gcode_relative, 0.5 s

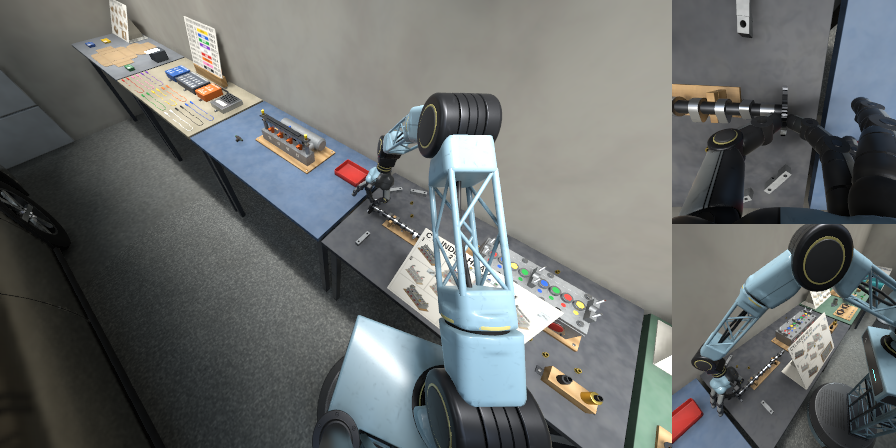R 756 317 85, -12 5 -99, 36 93 0, 1, tips 0 -14 175, 30 96 176, 0 11 178, -30 99 175. Base. Camera 9 228 938, 54 20 -82, 35 -94 0

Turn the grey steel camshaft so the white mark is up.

G91 G1 X-11.7 Y4.3 Z-0.5 A-6.9 B-17.5 C1.0 S0.0
M100 (index) 0.0 -1.2 0.4
M100 (ring) 0.0 -3.6 1.0
